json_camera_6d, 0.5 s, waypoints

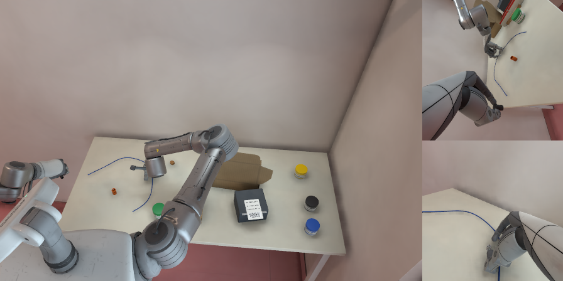R -295 146 1576, -33 61 72, 4 -75 66, 11, tips 17 31 122, 18 70 124, 7 47 80, -11 43 72. L -620 141 1427, -20 24 95, -89 36 -28, 4, tips 16 -35 134, 17 -64 136, 7 -47 74, -11 -45 66. Base. Camera 2061, 2 -68 -74
{"right": {"position": [-0.295, 0.146, 1.576], "rotation": [-0.945, -0.241, -0.223, 0.036, -0.751, 0.659], "gripper": 0.011, "thumb": [0.017, 0.031, 0.122], "index": [0.018, 0.070, 0.124], "middle": [0.007, 0.047, 0.080], "ring": [-0.011, 0.043, 0.072]}, "left": {"position": [-0.620, 0.141, 1.427], "rotation": [0.405, 0.904, -0.141, -0.893, 0.357, -0.276], "gripper": 0.004, "thumb": [0.016, -0.035, 0.134], "index": [0.017, -0.064, 0.136], "middle": [0.007, -0.047, 0.074], "ring": [-0.011, -0.045, 0.066]}, "base": [0.000, 0.000, 0.000]}

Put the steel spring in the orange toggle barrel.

{"right": {"position": [-0.299, 0.156, 1.585], "rotation": [-0.944, -0.241, -0.225, 0.036, -0.754, 0.656], "gripper": 0.009, "thumb": [0.017, 0.033, 0.122], "index": [0.018, 0.068, 0.124], "middle": [0.007, 0.047, 0.080], "ring": [-0.011, 0.043, 0.072]}, "left": {"position": [-0.620, 0.141, 1.426], "rotation": [0.405, 0.903, -0.140, -0.893, 0.357, -0.275], "gripper": 0.000, "thumb": [0.018, -0.040, 0.133], "index": [0.018, -0.059, 0.135], "middle": [0.007, -0.047, 0.074], "ring": [-0.011, -0.045, 0.065]}, "base": [0.000, 0.000, 0.000]}
